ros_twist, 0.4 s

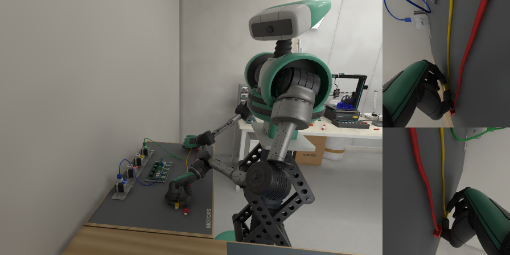R 375 -289 4, -1 -80 -60, 100 0 -1, 4, tips 17 33 106, 19 60 108, 7 44 69, -10 40 61, -21 40 56. L 378 242 3, 0 80 -60, -100 0 0, 4, tips 18 -33 106, 18 -60 107, 6 -43 69, -10 -40 61, -21 -40 56. Base. Camera 269 892 562, 9 -94 -34, -99 -10 2

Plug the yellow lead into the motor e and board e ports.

right_twist: {linear: {x: 0.001, y: -0.001, z: 0.085}, angular: {x: 0.15, y: 0.02, z: 0.00}}
right_gripper: {position: 0.000}
right_thumb: {thumb_x: 0.001, thumb_y: 0.002, thumb_z: 0.000}
right_index: {index_x: -0.002, index_y: -0.005, index_z: -0.003}
right_middle: {middle_x: 0.000, middle_y: 0.000, middle_z: -0.011}
right_ring: {ring_x: 0.000, ring_y: 0.003, ring_z: -0.007}
right_little: {little_x: -0.002, little_y: 0.000, little_z: -0.006}
left_twist: {linear: {x: 0.000, y: 0.000, z: 0.096}, angular: {x: -0.11, y: 0.00, z: 0.00}}
left_gripper: {position: 0.000}
left_thumb: {thumb_x: -0.002, thumb_y: 0.002, thumb_z: 0.002}
left_index: {index_x: -0.001, index_y: -0.002, index_z: 0.001}
left_middle: {middle_x: 0.000, middle_y: 0.000, middle_z: -0.011}
left_ring: {ring_x: 0.000, ring_y: -0.003, ring_z: -0.006}
left_little: {little_x: -0.002, little_y: -0.001, little_z: -0.006}
cmd_vel: {linear: {x: 0.000, y: 0.000}, angular: {z: 0.000}}
